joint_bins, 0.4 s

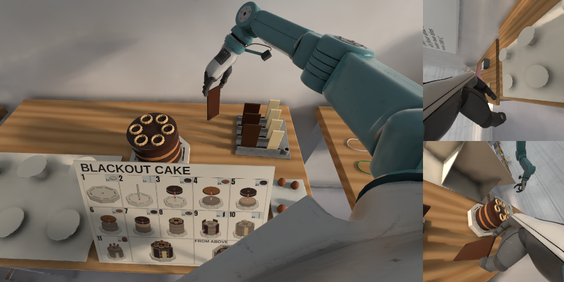R joints 74 39 -66 42 111 -82 -107, 571 -327 1049, 24 4 -97, -16 99 0, 33, tips 15 14 124, 15 79 125, 7 45 63. L joints 55 59 -63 111 25 -94 50, 472 409 1052, -14 48 -87, -97 -26 1, 21, tips 15 -22 124, 16 -72 126, 6 -43 74. Torso joints 434. Base. Head -31 52. Camera 97 -38 1484, 53 -31 -79, -51 -86 0

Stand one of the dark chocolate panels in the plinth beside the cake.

131 109 126 147 123 91 96 46 128 128 128 128 128 128 128 128 128 128 128 128 128 128 128 128 56 128 128 128 128 128 128 128 128 128 128 128 128 128 128 128
